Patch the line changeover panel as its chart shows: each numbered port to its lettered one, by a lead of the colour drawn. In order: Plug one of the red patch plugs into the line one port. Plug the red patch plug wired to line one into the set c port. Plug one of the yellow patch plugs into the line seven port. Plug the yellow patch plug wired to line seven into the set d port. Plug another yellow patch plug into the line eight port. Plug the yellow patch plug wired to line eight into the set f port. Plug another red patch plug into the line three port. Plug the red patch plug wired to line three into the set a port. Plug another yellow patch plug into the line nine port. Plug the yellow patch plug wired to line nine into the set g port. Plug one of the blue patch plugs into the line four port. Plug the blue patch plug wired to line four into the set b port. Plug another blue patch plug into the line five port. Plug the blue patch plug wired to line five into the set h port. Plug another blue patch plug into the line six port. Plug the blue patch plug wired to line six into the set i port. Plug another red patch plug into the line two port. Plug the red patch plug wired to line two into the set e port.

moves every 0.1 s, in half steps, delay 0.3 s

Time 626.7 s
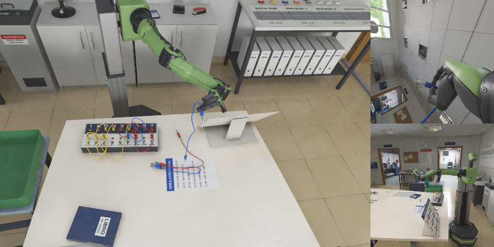C551 R531690420420509440529419449000t517536605i519558608m506545563r490543556e499691499

hold
R499500496507500502500
R499500490514502506500
R498500486518502510500
R498500483522502512500
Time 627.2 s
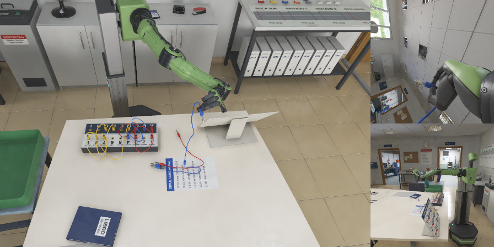C551 R531690420420509440529419449000t517536605i519558608m506545563r490543556e499691499

R496500479524500513500
R495500477526500516500
R495500474529498519500
R497500473532496519500
R497502473532494522500
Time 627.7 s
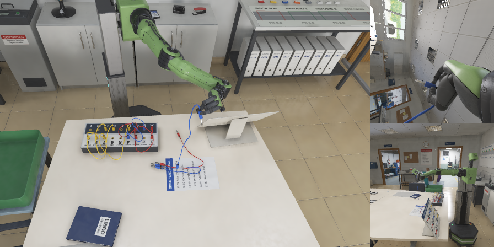C551 R530690416419512443536433435000t517536606i519558608m506545563r490543556e498691499

R495502474529494522500
R494502476525494521500
R496500479522492518500
R498500483519492515500
R498500486514494512500
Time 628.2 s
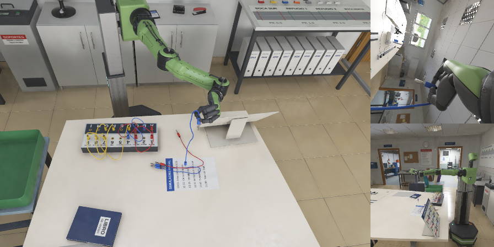C551 R529691408418512444548462421000t517536606i519558608m506545563r490543556e496692498

R499500487510494510500
R499500490508494509500
hold
R499500499
hold
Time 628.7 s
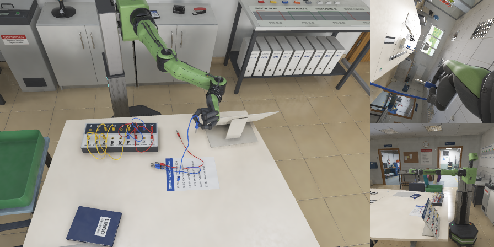C551 R528691403420510441557482420000t517536606i519558608m506545563r490543556e495692497

R499500501500500500500
hold
hold
R501498501
B499500500
